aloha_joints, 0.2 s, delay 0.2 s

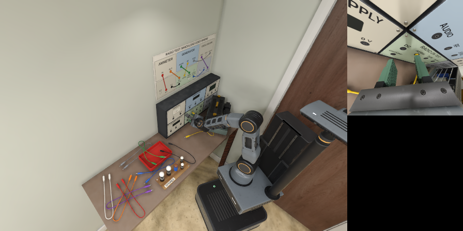R joints 59 9 127 -123 31 -98, 242 -467 120, 4 -91 -42, -52 -38 77, 42. Torso joints 365. Base. Camera 688 397 1039, -23 -69 -68, -95 31 1
[1.037, 0.149, 2.215, -2.142, 0.535, -1.718, 0.44, 0.365, 0.000, 0.000, 0.000]

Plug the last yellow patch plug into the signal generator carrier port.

[1.128, 0.112, 2.173, -2.302, -0.070, -1.727, 0.44, 0.365, 0.000, 0.000, 0.000]
